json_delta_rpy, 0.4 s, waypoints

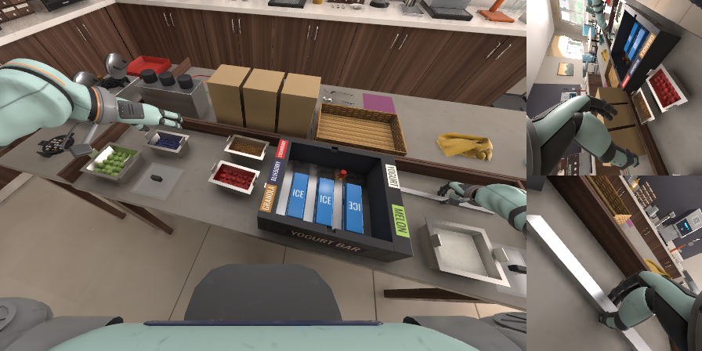R 424 -686 1, -3 -10 -99, 95 -30 0, 19, tips 13 22 105, 18 54 106, 4 54 106. L 471 255 309, 56 12 -82, -21 98 0, 66, tips 13 0 104, 20 -78 105, 5 -79 106. Base. Head 0 50. Camera 121 0 608, 56 0 -83, 0 -100 0

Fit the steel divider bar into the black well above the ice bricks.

{"right": {"position": {"x": -0.5, "y": -0.2, "z": 3.4}, "rotation": {"roll": 0.0, "pitch": 0.3, "yaw": 0.0}, "grip": 0.02, "thumb": {"thumb_x": 2.0, "thumb_y": 24.7, "thumb_z": -9.1}, "index": {"index_x": -1.0, "index_y": -13.3, "index_z": -5.3}, "middle": {"middle_x": 0.0, "middle_y": -9.1, "middle_z": -3.9}}, "left": {"position": {"x": -0.1, "y": -0.3, "z": 0.2}, "rotation": {"roll": -0.1, "pitch": 0.0, "yaw": 0.0}, "grip": 0.81, "thumb": {"thumb_x": 0.0, "thumb_y": 0.3, "thumb_z": 0.0}, "middle": {"middle_x": 0.0, "middle_y": 0.1, "middle_z": 0.0}}, "head": {"pan": -0.1, "tilt": -0.1}}
